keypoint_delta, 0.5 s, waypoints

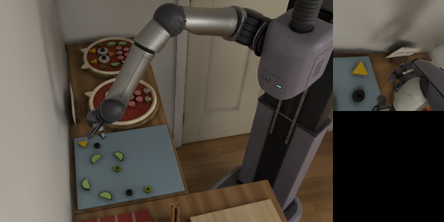R -223 937 801, 0 100 0, -67 0 74, 17, tips 14 18 91, 14 60 92, 5 37 62, -8 34 55. Base. Camera 987, 1 72 69, 100 -1 0

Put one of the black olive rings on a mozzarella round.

R500511477503501496497501503t500500500i500500500m500500500r500500499 B500500500
